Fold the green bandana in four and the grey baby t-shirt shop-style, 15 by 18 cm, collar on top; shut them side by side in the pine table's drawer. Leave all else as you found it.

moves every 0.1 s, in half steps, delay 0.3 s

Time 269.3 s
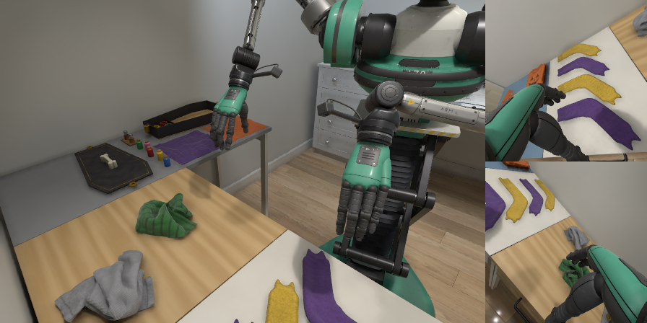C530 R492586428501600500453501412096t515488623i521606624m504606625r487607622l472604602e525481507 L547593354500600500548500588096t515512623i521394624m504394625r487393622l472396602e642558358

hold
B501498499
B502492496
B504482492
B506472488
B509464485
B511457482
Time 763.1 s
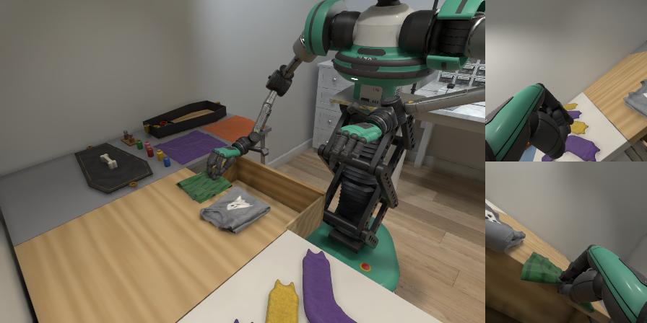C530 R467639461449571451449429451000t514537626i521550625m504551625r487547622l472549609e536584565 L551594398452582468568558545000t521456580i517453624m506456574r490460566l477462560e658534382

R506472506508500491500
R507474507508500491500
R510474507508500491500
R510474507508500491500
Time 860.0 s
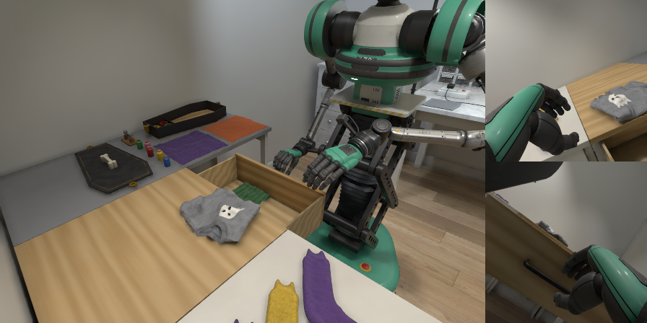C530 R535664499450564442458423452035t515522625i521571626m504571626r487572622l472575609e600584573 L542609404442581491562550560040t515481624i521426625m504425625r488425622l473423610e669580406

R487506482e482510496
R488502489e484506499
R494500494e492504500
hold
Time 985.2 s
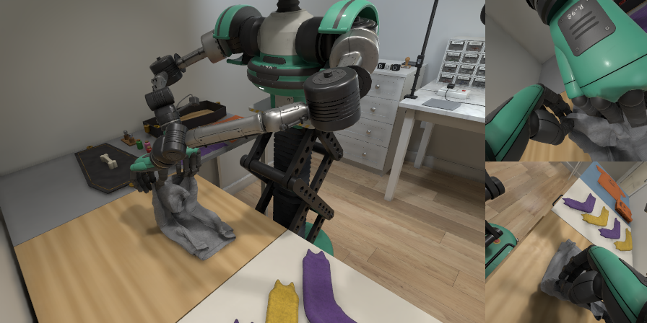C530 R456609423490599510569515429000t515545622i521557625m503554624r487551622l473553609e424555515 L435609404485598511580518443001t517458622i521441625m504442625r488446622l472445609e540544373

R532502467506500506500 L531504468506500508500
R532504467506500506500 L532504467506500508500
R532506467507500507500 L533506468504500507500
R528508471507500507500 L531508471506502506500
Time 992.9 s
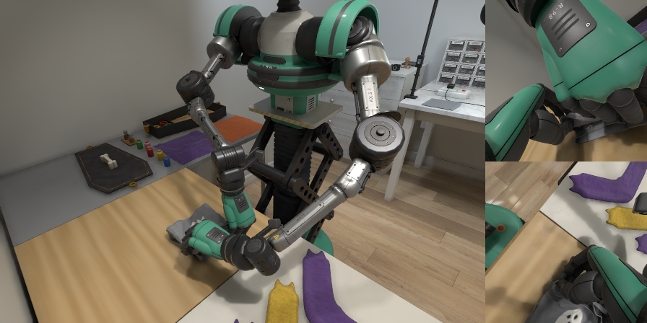C530 R488634391463584539559554439000t515545622i521557625m503554624r487551622l473553609e460561461 L466634373454582533566557452001t517457622i521441625m504442625r488446622l472445609e565570379

L501504499501500501500
R503502497
hold
hold
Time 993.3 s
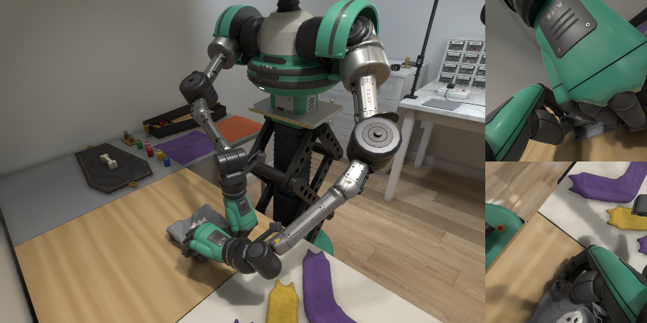C530 R489635390462584539558554440000t515545622i521557625m503554624r487551622l473553609e463561460 L466635372453581535566559453001t517457622i521441625m504442625r488446622l472445609e564571380

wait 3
Rt501509496i499491497m501498499r500501500l499501500 Lt500491497i499509497m500504499r500499500l500499500
Rt501500500i500497499m501502500r500505500l499505500 Lt499500500i500504499m499500500r500496500l500496500
Rt500491502i500502500m500505501r500509500l499508500 Lt498508502i500499500m500497500r500493500l500493500
Rt500489502i500503500m500506501r500508500l500506500 Lt498510502i500497500m500497500r500493500l500493500
Rt499489502i500504500r500505500l500505500 Lt499509502m500497500
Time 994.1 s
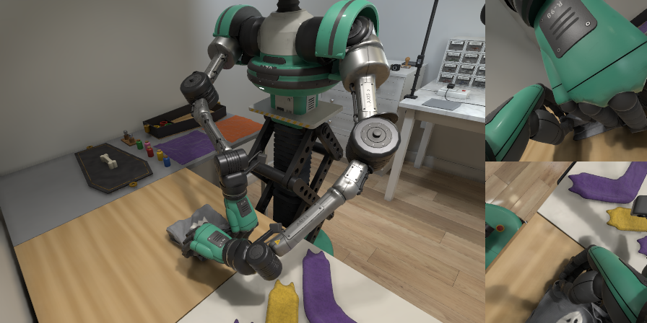C530 R489636390462584539558554440000t515545622i521557625m504554624r487552621l473553609e463561459 L466635372452581535566559453001t517458622i521441625m504442625r488446622l472444609e564572380

Rt500496501i500501500m500501500r500501500
Rt500495500i500504500m500503500r500504500l500505500 Lt500505500i500496500m500496500r500496500l501496500
R501498501t500497500 Lt500503500
hold
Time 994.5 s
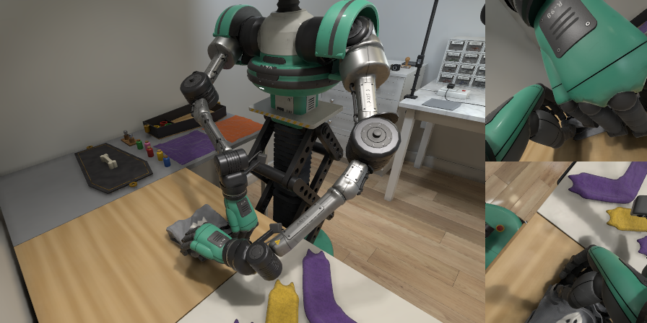C530 R489636390462584539558554440012t515534624i521560625m504560625r487560621l472561609e463561459 L466635372452581535566559453014t515468624i521439625m504438625r488438622l472437609e564572380

R500498500 Ll500499500
hold
R501498499 L501500499
R503500497 L504500496
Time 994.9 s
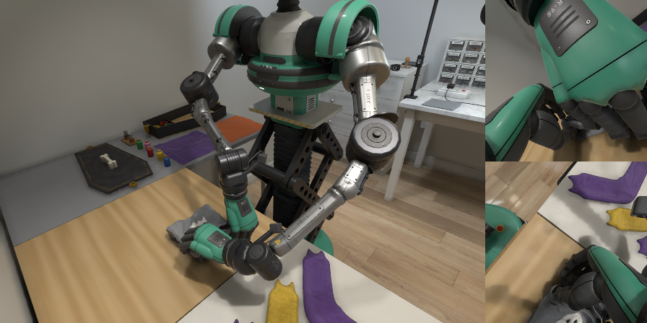C530 R489635390462584539558554440018t515531624i521563625m504563625r487564621l472566609e463561459 L466635372452581535566559453021t515471624i521435625m504435625r487435622l473433609e564572380

R506500494 L506500494
R507500493 L508500491
R510500493 L511500491
R511500491 L513500490
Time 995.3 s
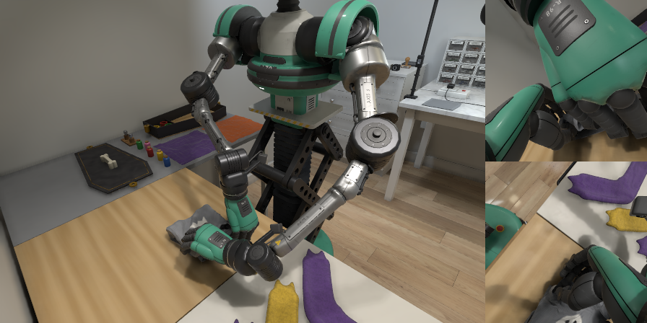C530 R490635389462584539558554440018t515531624i521564625m504563625r487564621l472566609e463561459 L467636371452581535566559453022t515472624i521435625m504435625r487435622l473433609e564572380

R510500490 L513500490
R511498489 L513500487
R513496487497500497500 L514498486499500499500
R515494484494500494500 L515494484
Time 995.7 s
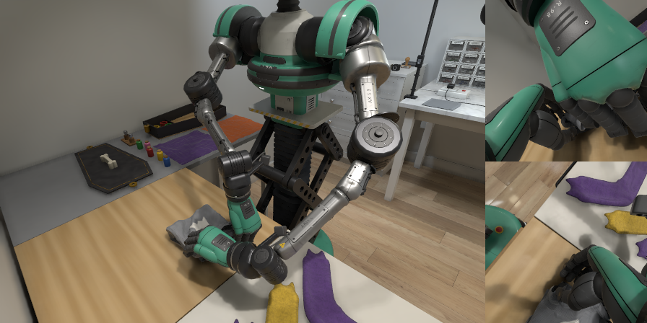C530 R492636388462584539558554440018t515531624i521564625m504563625r487564621l472566609e466561458 L469636370452581535566559453022t515472624i521435625m504435625r487435622l473433609e565571379

R517488483493500493500t500499500m500501500r500501500l500501500 L515490484497500497500t500501500i500499500m500499500r500498500l500498500
R517484486491500494500i500501500 L517488483497500497500
R511480489491500494500 L518486481497500497500
R504480496490504493500 L517482483497498494500
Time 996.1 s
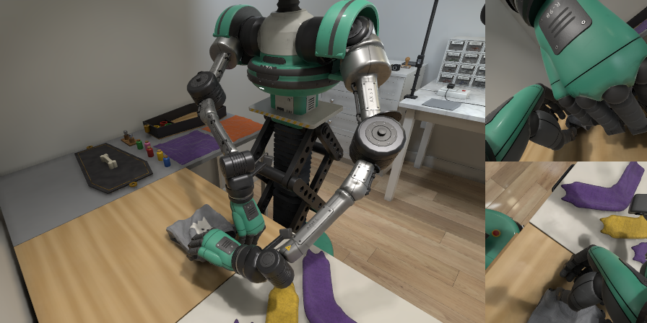C530 R494635385464586537560552439018t515531624i521564625m504563625r487564621l472566609e469561456 L472635367453581534566558452022t515472624i521435625m504435625r487435622l473433609e566571379

R500478500486510489500 L515480481494494492500
R496474507483514486500e441504532 L512478484493494490500
R496470513483514486500e437504536 L512474484493492490500
R495466520483514486500e438504541 L512470484494492489500
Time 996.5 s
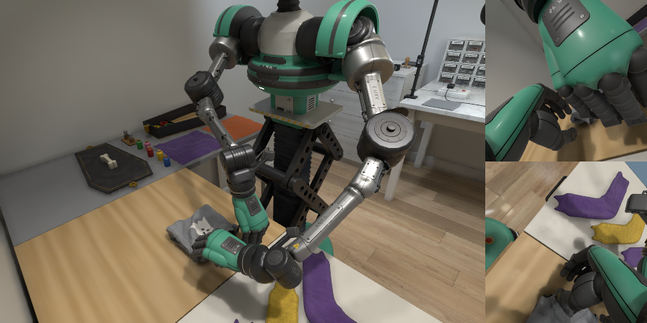C530 R496631382469589532561545434019t515530624i521565625m504564625r487565621l472567609e467560457 L475632363455584532568555452023t515472624i521434625m504434625r487433622l473431609e569568377

R493464524483514486500 L514470483494492489500
R492460526486514486500 L511468483494494492500
R491466527489512489500 L508472486496494493500
R492470523490510490500 L505474489497496494500
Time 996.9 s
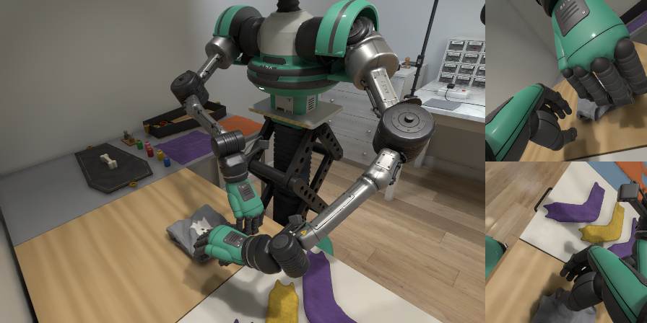C530 R496625385481595523557530424019t515530624i521565625m504564625r487565621l472567609e455561464 L478628359460588525575547453023t515472624i521434625m504434625r487433622l473431609e576563374

R493478518493506493500 L506480491497496494500
R496488510496504496500 L503488494
R499496504
L500500500
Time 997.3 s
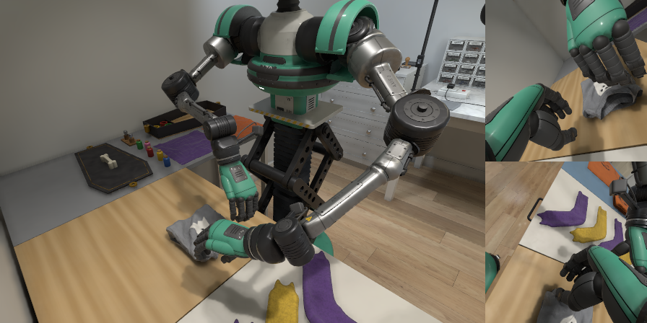C530 R495619390490598516553519417019t515530624i521565625m504564625r487565621l472567609e445563474 L480622356464591521579542454023t515472624i521434625m504434625r487433622l473431609e579558372

hold
hold
R496498501500504500500t500496500i500504500m500504500r500504500l500504500 L503496500t500503500i500497500m500497500r500497500l500497500
R487498502497510500500t500490500i500509500m500510500r500509500l500510500 L507494498
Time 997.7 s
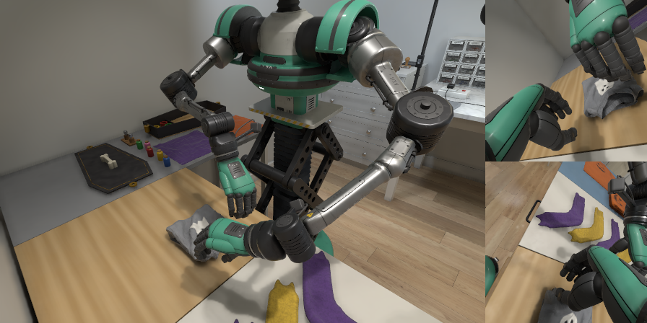C530 R494618390491599515552517416019t515530624i521565625m504564625r487565621l472567609e443563476 L480621356465591520579541455023t515472624i521434625m504434625r487433622l473431609e580557372

R480500503497516500500t500485500i500514500m500514500r500514500l500514500 L513490496
R475502503496522499500m500511500 L515488496499500499500
R470500505494528500500 L520484494499498499500
R465498505493532499500 L520482494
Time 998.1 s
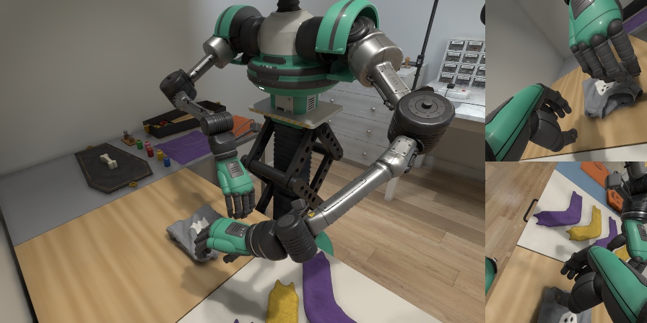C530 R493618390492599514549516414033t515523624i521571625m504571625r487571622l472574609e443563477 L481621355465591520579541455028t515475624i521431625m504431625r487430622l473429609e581557372

R465500505493534499500l500501500 L523482494
R466502503493534499500 L524486498500500497500
R470500505494534500500 L525488497500498497500
R470500505494534500500 L525488497
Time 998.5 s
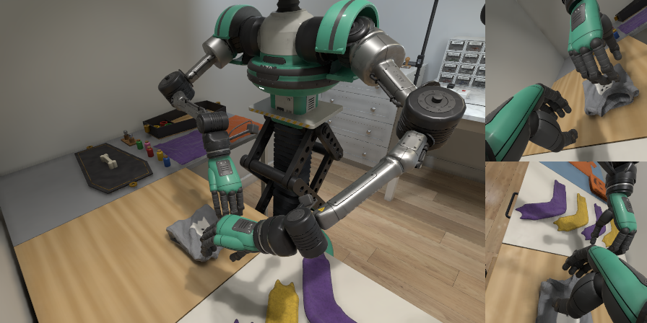C530 R487618391495599512531513406050t515514624i521579625m504579625r487580621l472581609e440564481 L484618354465592519580540455029t515475624i521431625m504431625r487430622l473428609e585555372

R472502503494534500500 L527488498499498499500
R473502502493534499500e496506516 L527490501
R477500500493534499500 L527492501
R479502502494534500500t500498500i500503500m500503500r500503500l500503500 L525494500500498500500t500503500i500497500m500497500r500498500l500498500
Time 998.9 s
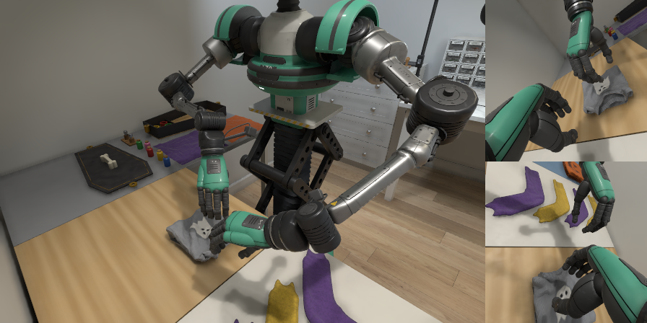C530 R481618392498600508507508401050t515514624i521579625m504579625r487580621l472582609e438567486 L490615353466592519581539456029t515475624i521431625m504431625r487430622l473428609e589552372

R482502499494534500500t500493500i500507500m500507500r500507500l501504500 L527498501r500497500l500497500
R483504497496534501500 L530498504
R483506497497534503500 L534500508m500499500
R484510499497534503500l500501500 L535500509501498501500
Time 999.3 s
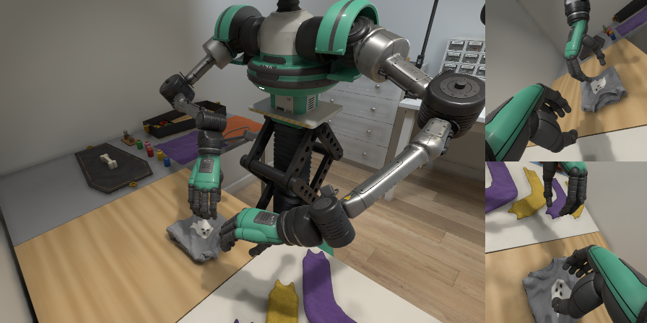C530 R476618392500600504483504401053t515513624i521581625m504581625r487581622l472584609e438568489 L495614353466592518582538457032t514477624i521430625m504429625r487429622l473427609e594549373

R484512499497534503500l500502500 L538500515
R486516497497534503500 L541500518501498501500
R484516496497534503500l500502500 L541500521
R487518496496534501500e518512487 L541500521501498501500
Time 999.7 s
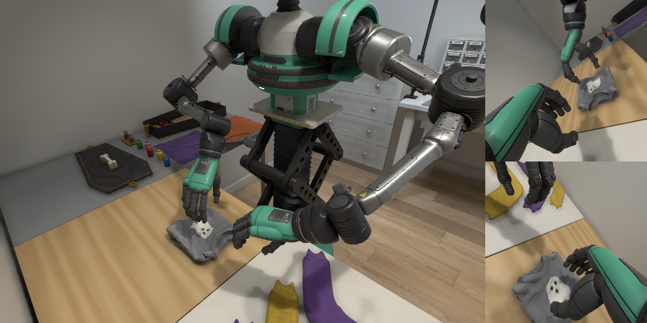C530 R473620391500600501460501408064t515507624i521586625m504586625r487586621l473587609e441571489 L502614355466592518582539458035t514478624i521428625m504428625r487427622l473425609e600547374

R490518496496534501500e517510486 L540500522
R491520497497534503500 L539500523501498501500
R494520500497534503500 L533500524
R497518500497532503500 L530500521t501503500i500498500m500498500r500498500l500498500
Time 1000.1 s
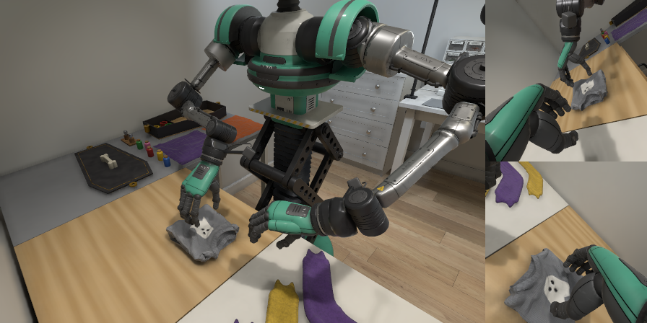C530 R470623390499600499439499420064t515507624i521586625m504586625r487586621l473589609e445574487 L510614359464592518582540459035t514478624i521428625m504428625r487427622l473425609e607543377

R497518500499522501500 L526500519501500501500
R499518499499510501500 L524500518
R497522500 L521502518501500501500l500499500
R500522500 L519504518501500504500
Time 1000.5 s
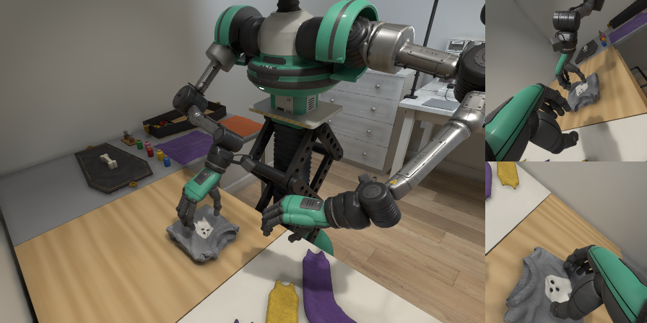C530 R468627390497600498423497436064t515507624i521586625m504586625r487586621l473589609e449577484 L517614363464592518582540460038t515479624i521427625m504427625r487426622l473424609e612538380

R500522500 L519506518
R500520500 L517508517
R500520500 L516508515501500501500
R500518500 L512506514
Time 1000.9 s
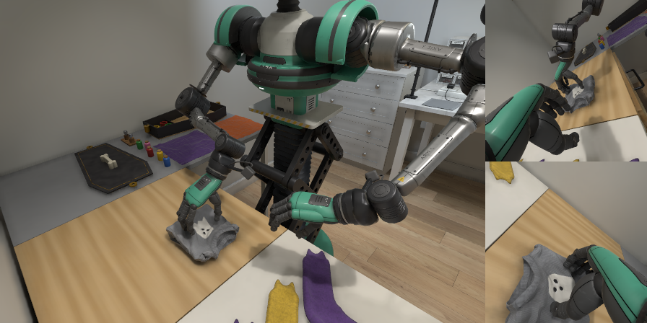C530 R468632390497600498422496438064t515507624i521586625m504586625r487586621l473589609e451579484 L521614367462591518581543460040t515481624i521426625m504426625r487425622l472423609e615534381

R500514500 L509504511
R499510501 L506504508
hold
hold
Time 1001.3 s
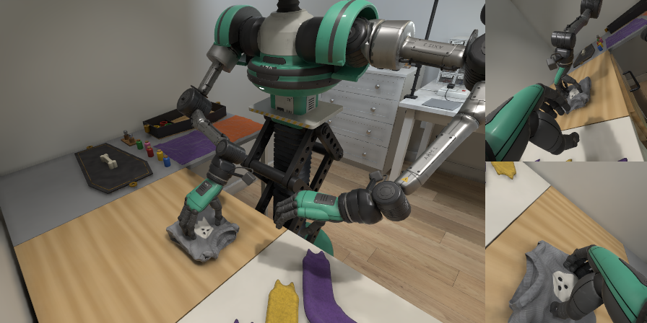C530 R468636389497600498422496438064t515507624i521586625m504586625r487586621l473589609e453580484 L524616370461590519581544461040t515481624i521426625m504426625r487425622l472423609e616533382

R500500500
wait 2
R500502500
R500506500
R500510500
R500510500
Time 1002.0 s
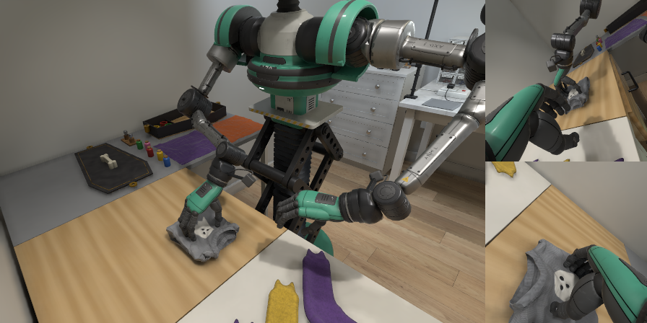C530 R468637389497600498422496438064t515507624i521586625m504586625r487586621l473589609e453580484 L524616370461590519581544461040t515481624i521426625m504426625r487425622l472423609e617532383

hold
Rt500501500
hold
hold
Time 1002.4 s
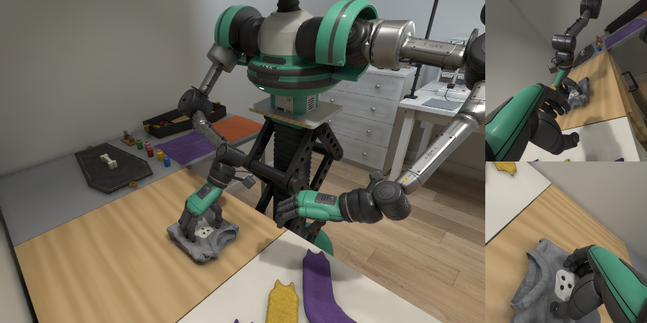C530 R468638389497600498422496438065t515507624i521586625m504586625r487586621l473589609e453580484 L524616370461590519581544461040t515481624i521426625m504426625r487425622l472423609e617532383

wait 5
Rt501501500
hold
Rm501501499
hold
Rt500501501i499500501
hold
hold
Rt500502500i500501500m500500501r500498500l500498500
R499502501t500509499i500497499m499498500r500496500l500495500
R500502503500498500500t501517498i500493499m499495500
R501502504500494500500t501519498i500491500m500494500r500497500l499497500
R503502503500488500500t501512499i500492500m500493500r500494500l499495500
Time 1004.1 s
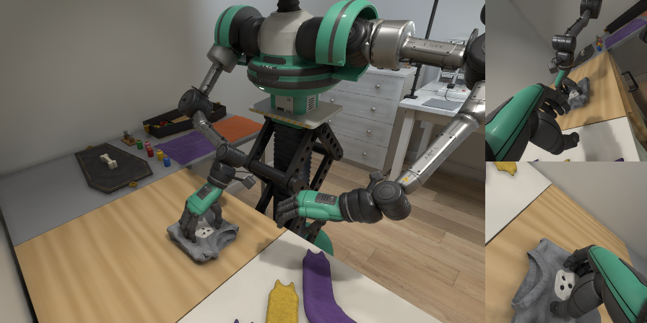C530 R468638389497600498422496438064t515508625i520587626m505587625r487586621l473587609e453580484 L524616371461590519581544461040t515481624i521426625m504426625r487425622l472423609e617532383

R504502504500486500500t500504500i500494500m500493500r500492500l500492500e485492507
R504500504500484500500i500495499m500494500r500491500l500492500
R503500506500482500500t499498500m500495500r500493500l500493500
R506502506500482500500r500495500l500495500
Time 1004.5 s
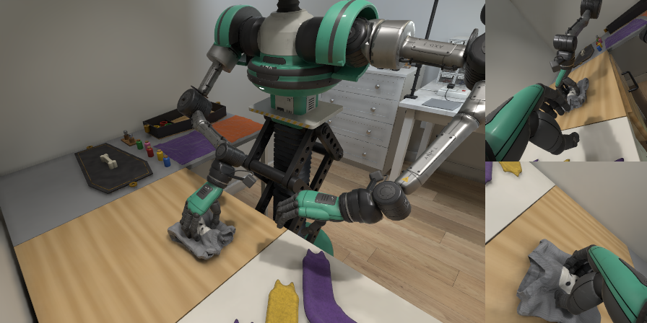C530 R469638390497600497425496434038t516526623i520578626m504580625r487579622l472581609e452580485 L524616370461590519581544461040t515481624i521426625m504426625r487425622l472423609e617532383

R506500506500482500500t499498500m500498500r500497500
R504500507500482500500t500498501
R503500506500482500500t500497501r500499500
R503500506500482500500i501500501r500499500l500499500
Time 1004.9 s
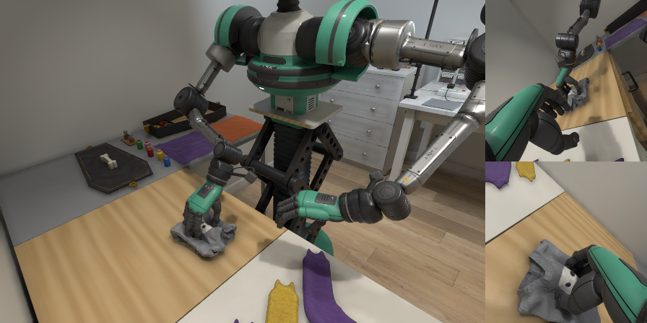C530 R470639391497600497433496425035t516525623i520574625m504574625r487571622l473572609e449579487 L524616370461590519581544461040t515481624i521426625m504426625r487425622l472423609e617532383

R504500504500482500500
R503502506500482500500m500499500r500499500
R503502506500482500500i500499500r500499500l500499500
R504500507500482500500
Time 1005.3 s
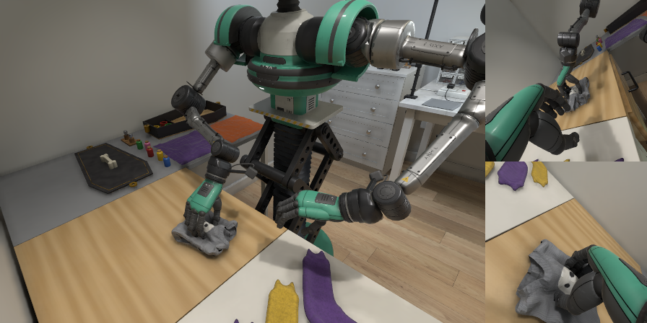C530 R470638392497600496443496418037t516523624i521575625m504574625r487569622l473571609e447578490 L524616370461590519581544461040t515481624i521426625m504426625r487425622l472423609e617532383

R504500507501482499500r500499500
R503502506501482499500
R504502504500482500500
R504500507500482500500
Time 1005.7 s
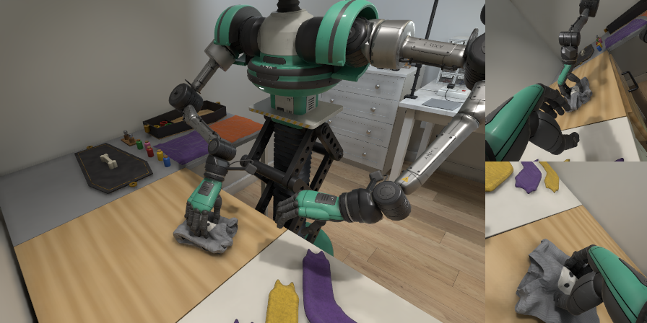C530 R471638393497600496454495411036t516522624i521574626m504573625r487568622l473570609e444577492 L524616370461590519581544461040t515481624i521426625m504426625r487425622l472423609e617532383

R504500507500482500500
R503500506499482499500e485486507
R503502506500482500500
R503500506500482500500
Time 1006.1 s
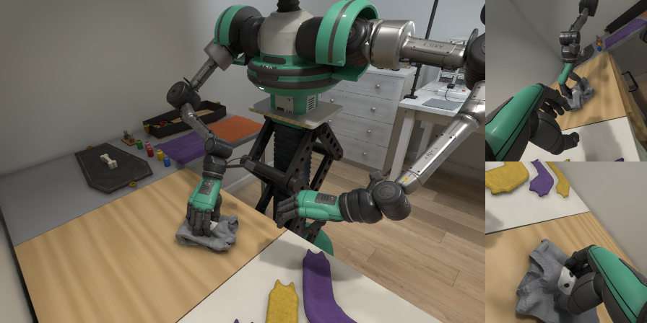C530 R472638394498600496466496406036t516522624i521574626m504573625r487568622l473570609e442576494 L524616370461590519581544461040t515481624i521426625m504426625r487425622l472423609e617532383

R503500506500480500500
R504502507501482499500
R503502506501482499500
R503500506500484500500
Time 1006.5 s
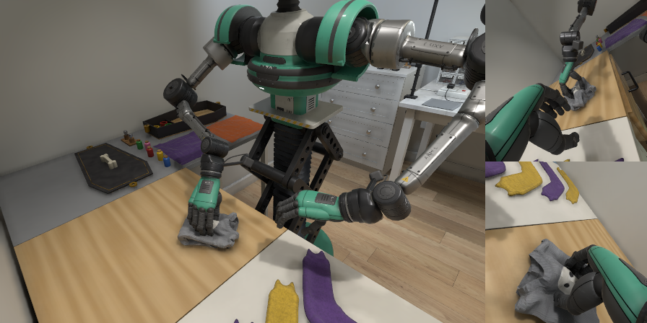C530 R473638395499600496478495403036t516522624i521574626m504573625r487568622l473570609e439573495 L524616370461590519581544461040t515481624i521426625m504426625r487425622l472423609e617532383

R501500504500488500500
R501502504500492500500
R500502503500494500500
hold
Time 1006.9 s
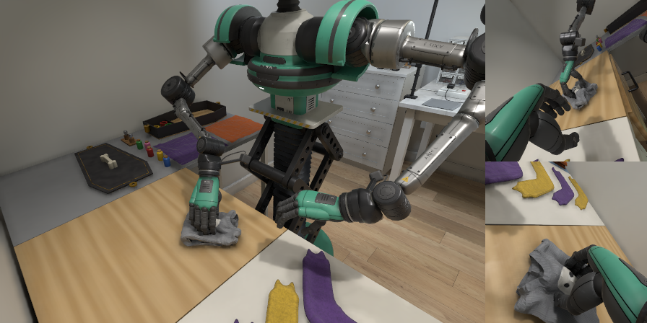C530 R473638396499600496490496401036t516522624i521574626m504573625r487568622l473570609e437571497 L524616370461590519581544461040t515481624i521426625m504426625r487425622l472423609e617532383

hold
hold
hold
hold
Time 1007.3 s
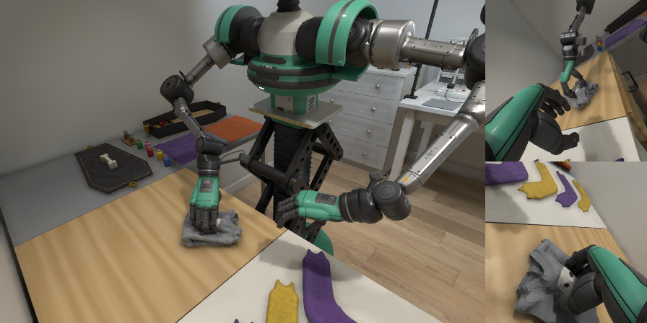C530 R473638397499600496493496400036t516522624i521574626m504573625r487568622l473570609e436571497 L524616370461590519581544461040t515481624i521426625m504426625r487425622l472423609e617532383

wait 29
Rt499497500i500501500m500501501r500503500l500502501
R500500500t499490500i500507500m500508501r500511501l500510501
Rt499485500i500513500m500514500r500517500l500517500
Rt500485500i500512500m500513500r500517500l500516498
Rt500488500i500510500m500510500
Rt500492500i500506500m500506500
Rt500494500m500504500l500500501
Ri500502499
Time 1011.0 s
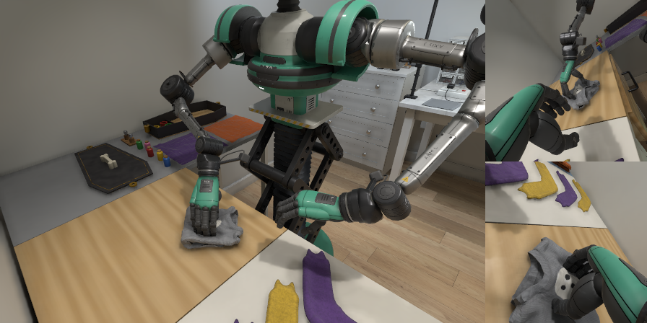C530 R473638397499600496493496400060t515510624i521585626m504585625r487584622l472587610e436571497 L524616371461590519581544461040t515481624i521426625m504426625r487425622l472423609e617532383

Rt500502500m500501500r500497500l500498501
Rt500511500i500497500m500497500l500498500
Rt501518500i500492501m500495500
Rt501519499i500491501m500494500r500498500l500498500
Rt501511499i500493500m500494500r500496500l500496500
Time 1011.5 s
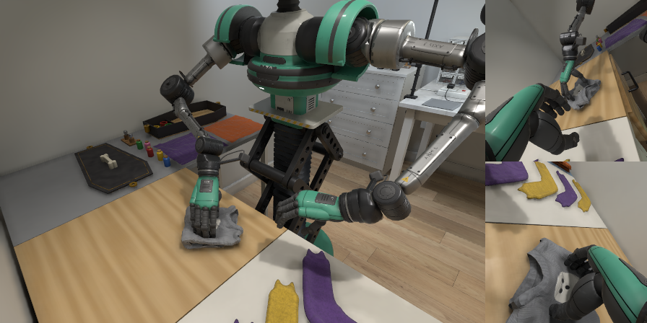C530 R473638397499600496493496400072t515504624i521591625m504591625r487588622l473589609e436571497 L524616370461590519581544461040t515481624i521426625m504426625r487425622l472423609e617532383

Rt500504499i500495499m500494499r500492500l500493500
Ri500496500m500494500r500492500l500492500
Rt499499500i500497500m500495500r500493500l500494500
Rt499498500
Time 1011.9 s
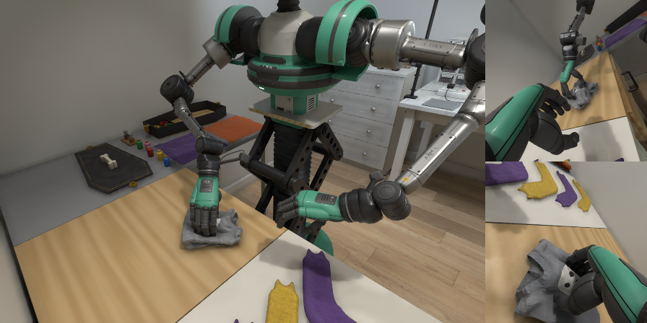C530 R473638397499600496493496400047t516522624i521582626m504585625r487584622l473585609e436571497 L524616370461590519581544461040t515481624i521426625m504426625r487425622l472423609e617532383

Rm500498500r500497500l500497500
Rm500498500r500497500
Rt500499501
hold
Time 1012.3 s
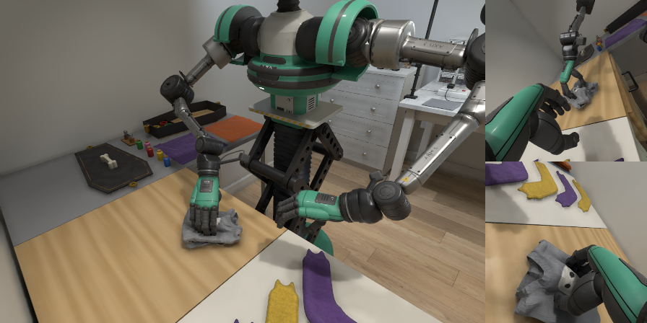C530 R473638397499600496493496400043t515521624i521579625m504578625r487575622l473576609e436571497 L524616370461590519581544461040t515481624i521426625m504426625r487425622l472423609e617532383

Rl500499500
Ri500499500m500499500r500499500
Rl500499500
Ri500498500l500499500
R501500501m500499500
R501498501r500499500
Rm500499500l500499500
R500498500
R500498500
Rm500499500
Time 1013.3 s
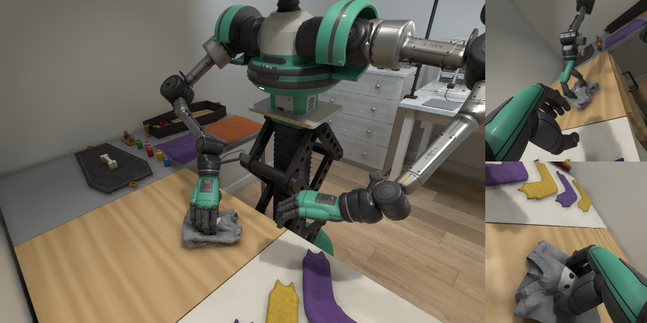C530 R474638397499600496493496400041t515521624i521577625m504576625r488571622l473574609e436571497 L524616370461590519581544461040t515481624i521426625m504426625r487425622l472423609e617532383

R500498500
R500498500t500501500
Ri500499500r500499500
R500498500l500499500
R500496500
Rm500499500
hold
Ri500499500
hold
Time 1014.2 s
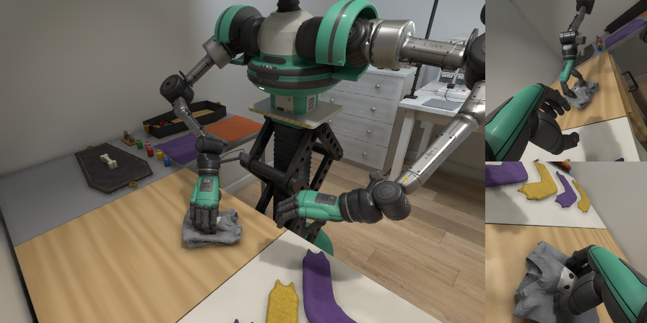C530 R473637397499600496493496400040t515521625i521576625m504575625r488570622l473572609e436570497 L524616370461590519581544461040t515481624i521426625m504426625r487425622l472423609e617532383

Rr500499500
Rt500501500l500499500
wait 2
Rm500499500
Ri500499500
hold
Rt500501500
Rl500499500
Rr500499500
hold
Ri500499500m500499500
hold
Rt500501500
hold
R500502500t500497500i500503500m500503500r500504500l499504501
R500506500t500488501i500510501m500511501r500514501l499514501
Rt500481500i500516500m500518500r500521500l500521498
R500504503t500482500i500514500m500516500r500516500l501515498
Rt500485498i500510499r500511499
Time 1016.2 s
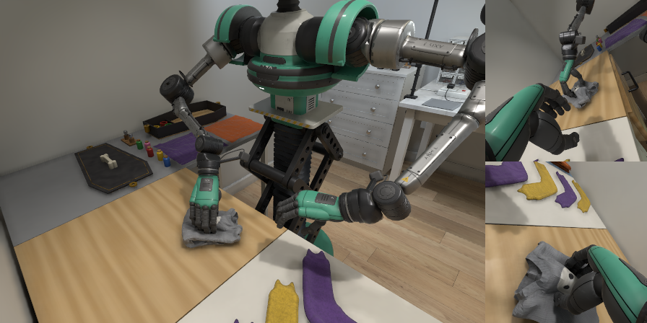C530 R473638397499600496493496400039t515521625i521576626m504575625r488571622l472574610e436570497 L524616370461590519581544461040t515481624i521426625m504426625r487425622l472423609e617532383

Rt500490499i500504500m500503500l500503499
R500500500t500493499l500502499
Rt500495499
Rt500502500m500499500r500497500l500498501
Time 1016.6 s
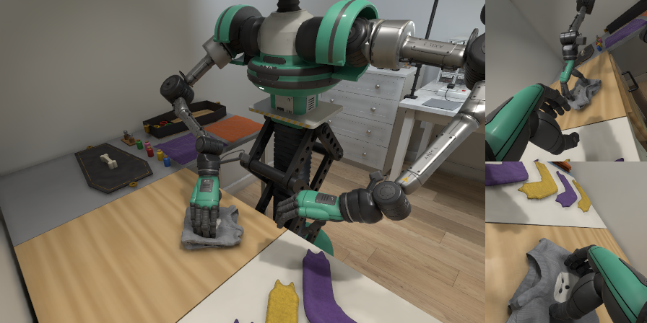C530 R473638397499600496493496400075t515502624i521592626m504592625r488591622l473592608e436571497 L524616370461590519581544461040t515481624i521426625m504426625r487425622l472423609e617532383

Rt500510501i500497500m500498500r500495500l500496502
Rt500516501i500494500m500496500
Rt500514501i500494500r500497500
Rt500507500m500497500r500497500l500497500
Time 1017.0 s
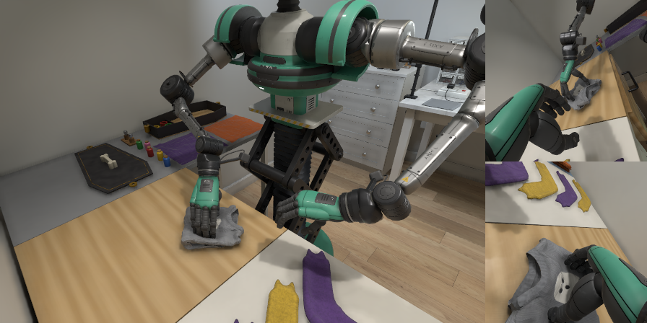C530 R473638397499600496493496400078t515499624i521592626m504591625r488591622l473593608e436571497 L524616370461590519581544461040t515481624i521426625m504426625r487425622l472423609e617532383

Ri500497500m500496500r500495500l500495500
Rm500496500r500495500l500495500
Rr500495500l500496500
Ri500498500m500497500r500496500l500497500
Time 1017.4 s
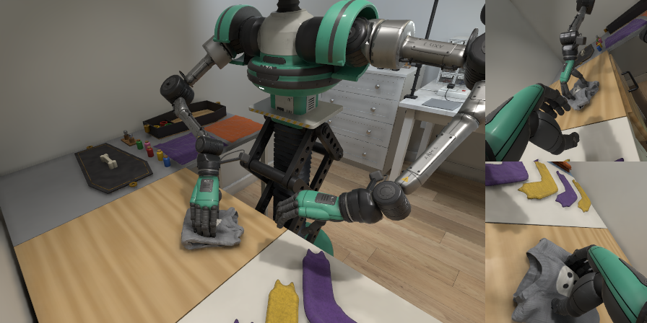C530 R474638397499600496493496400060t515512625i521587626m504588625r488586622l473587609e436571497 L524616371461590519581544461040t515481624i521426625m504426625r487425622l472423609e617532383

Rt500500499
Rr500498500l500498500
Rm500498500r500498500
Rl500498500
Ri500499500r500498500
hold
